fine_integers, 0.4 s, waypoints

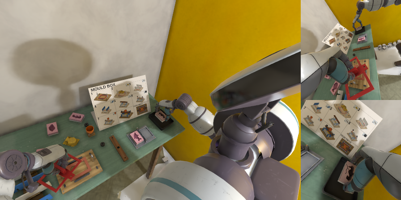R 480 -380 71, 0 0 -100, 99 -12 0, 76, tips 21 9 153, 30 105 155, 6 105 154. L 501 321 216, -1 0 -100, -35 94 1, 6, tips 22 -45 153, 30 -71 154, 6 -72 154. Camera 92 336 936, 43 -60 -68, -71 -68 15
48027,-38026,7138,-23491,-20814,12,7581,2148,870,15334,3003,10459,15470,593,10523,15433,50084,32116,21574,5552,-30869,-67,617,2169,-4499,15257,2972,-7142,15415,632,-7170,15413

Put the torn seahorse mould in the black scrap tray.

47694,-38391,5513,-23406,-20915,16,6098,2240,3198,15156,2983,8929,15378,597,9601,15323,50080,32071,21599,5549,-30866,-72,0,2376,-6605,14463,2924,-5574,14778,636,-6294,15014
